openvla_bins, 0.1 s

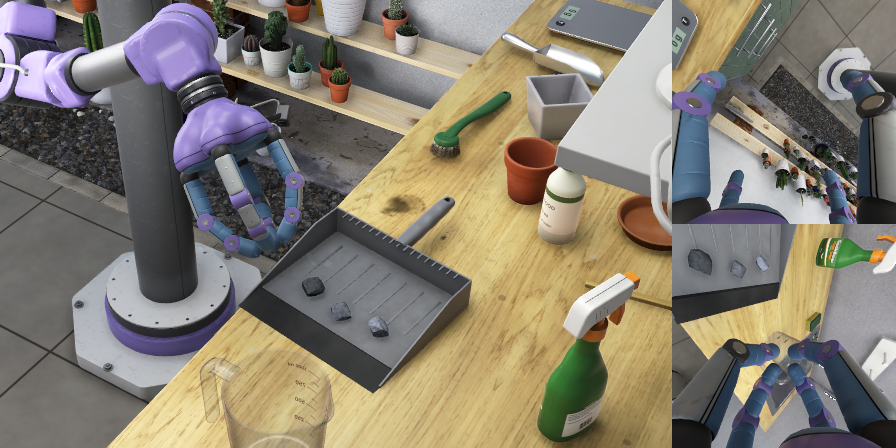R -86 16 1211, 42 91 -7, -10 -3 -99, 24, tips 0 -22 179, 21 0 179, 0 22 179, -21 0 179. L 187 -664 1946, -2 76 64, -56 53 -64, 195, tips 0 110 179, 110 0 179, 0 -110 179, -110 0 179. Camera 970, 2 -77 -64

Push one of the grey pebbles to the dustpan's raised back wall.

132 135 138 146 123 136 31 128 128 128 129 128 128 128 128 128 127 128 128 128 128 128 128 128 128 255 128 128 128 128 128 128 128 128 128 128 128 128
